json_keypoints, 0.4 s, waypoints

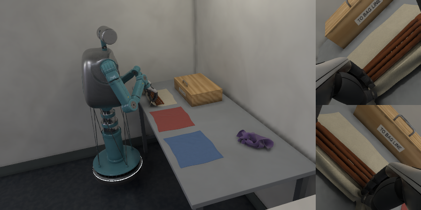R 377 -92 37, -18 0 -98, 98 2 -18, 0, tips 14 44 122, 21 54 124, 5 52 124. L 375 109 37, -18 0 -98, -98 -1 18, 0, tips 16 -41 123, 22 -54 124, 5 -51 123. Base. Camera -15 -2028 963, 20 87 -44, 96 -26 -8
{"right": {"points": [398.1, -91.3, 154.9, 366.9, -91.8, 38.7, 386.6, -91.4, 35.1], "thumb": [14.3, 44.0, 121.8], "index": [20.8, 53.8, 124.4], "middle": [4.9, 52.3, 124.0]}, "left": {"points": [396.4, 108.7, 154.6, 365.3, 108.8, 38.3, 385.0, 109.1, 34.8], "thumb": [16.4, -41.3, 122.8], "index": [21.7, -54.1, 124.3], "middle": [4.7, -50.7, 122.5]}, "base": [0.0, 0.0, 0.000]}

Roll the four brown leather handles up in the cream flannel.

{"right": {"points": [398.4, -90.8, 154.9, 367.1, -91.4, 38.6, 386.8, -91.0, 35.1], "thumb": [19.5, 73.7, 104.9], "index": [19.1, 30.6, 112.5], "middle": [4.4, 44.1, 118.7]}, "left": {"points": [396.6, 108.8, 154.6, 365.4, 109.0, 38.3, 385.1, 109.3, 34.8], "thumb": [20.1, -74.3, 104.8], "index": [19.0, -32.6, 113.0], "middle": [4.9, -44.1, 118.8]}, "base": [-0.1, -0.6, 0.001]}
